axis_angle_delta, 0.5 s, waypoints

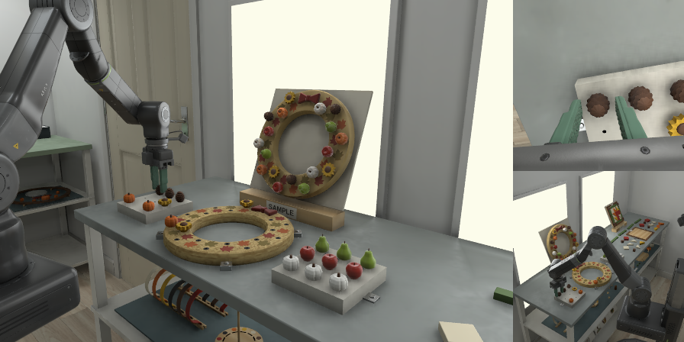R 596 54 53, 0 0 -100, -33 -94 0, 41. Base. Camera -280 -783 384, 85 48 -23, 49 -87 0

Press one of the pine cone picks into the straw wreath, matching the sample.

position: -0.1 0.0 -0.7; rotation: -0.04 -1.00 -0.07 0.1; gripper: 1.5
base: 0.0 0.0 0.0
